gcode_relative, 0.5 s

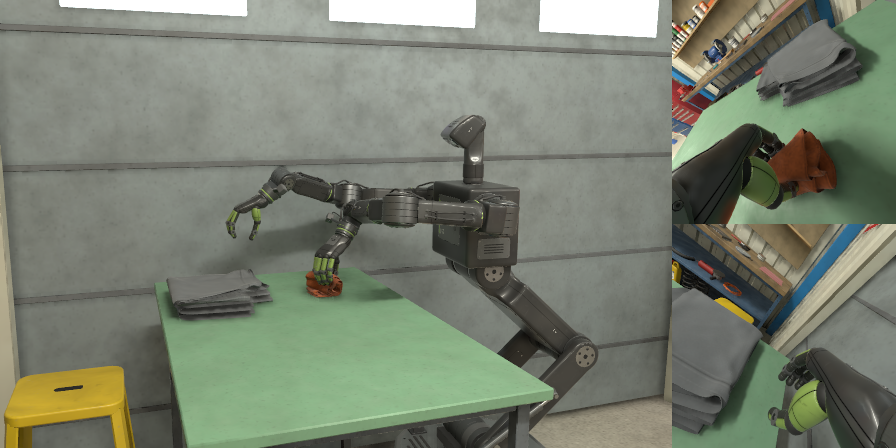R 727 -188 978, 17 2 -98, 98 3 17, 40, tips 15 19 125, 21 74 126, 4 74 125, -13 75 122, -28 76 109. L 496 9 866, 0 -1 -100, -88 -47 0, 29, tips 15 -24 125, 21 -68 125, 4 -68 125, -13 -66 122, -28 -69 109. Base. Camera 903 1822 1329, -23 -96 -16, -97 23 0

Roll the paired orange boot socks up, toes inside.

T1 G91 G1 X0.0 Y0.0 Z0.0 A0.0 B0.0 C0.0 S39.6
T2 G91 G1 X-7.6 Y-4.3 Z10.6 A-1.4 B3.2 C-4.6 S17.1
T2 M100 (thumb) 0.1 -7.3 -0.8
T2 M100 (index) -1.1 3.2 -0.9
T2 M100 (middle) 0.0 1.3 -1.1
T2 M100 (ring) 0.0 4.5 0.3
T2 M100 (little) 0.2 4.1 0.0
